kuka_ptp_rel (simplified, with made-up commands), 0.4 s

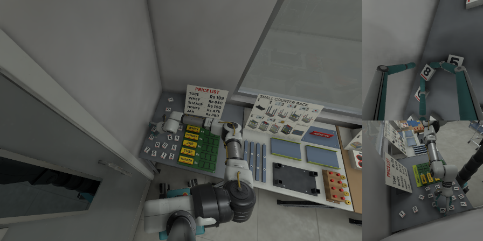R joints 60 22 -88 83 -126 38 15, 577 148 26, 38 51 -77, -46 -62 -64, 46, tips 0 -30 199, 26 15 199, -25 15 200. Torso joints 449. Base. Camera 44 -13 1154, 45 -5 -89, -12 -99 0

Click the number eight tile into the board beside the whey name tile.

PTP_REL {A1 0.74, A2 0.56, A3 0.19, A4 1.40, A5 0.17, A6 0.95, A7 0.59}
GRIP(43.4)
SET_thumb({thumb_x 0.0, thumb_y -0.2, thumb_z 0.8})
SET_index({index_x 3.0, index_y 3.4, index_z 0.9})
SET_middle({middle_x -3.1, middle_y 3.2, middle_z 0.9})
